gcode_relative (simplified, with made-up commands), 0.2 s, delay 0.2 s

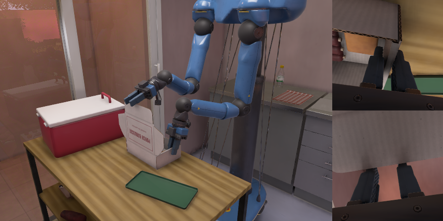R 648 145 298, 89 34 -31, -36 93 0, 30. L 487 235 55, 33 13 -93, -36 93 0, 17. Base. Camera 890 1212 674, -34 -87 -36, -93 37 -2

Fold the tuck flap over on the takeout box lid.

T1 G91 G1 X-14.1 Y-5.6 Z-1.3 A0.5 B-1.2 C0.0 S30.3
T2 G91 G1 X-0.1 Y0.1 Z-0.3 A0.0 B0.2 C0.0 S12.5
